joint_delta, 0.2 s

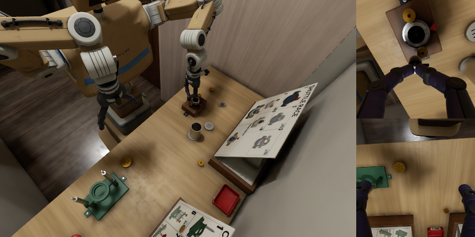R joints 146 15 -116 97 -76 50 75, 368 -175 285, 0 0 -100, 0 100 0, 126, tips 0 -74 146, 0 74 147. L joints 121 21 -114 103 -70 23 -21, 393 187 128, 0 0 -100, 98 -21 0, 0, tips 0 7 146, 0 -8 146. Torso joints 441. Base. Camera 745 -291 832, -35 40 -85, 69 72 6

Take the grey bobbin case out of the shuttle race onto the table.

R501500500499500501499500 L504412519494526515392500t500489495i500515493 B500500500
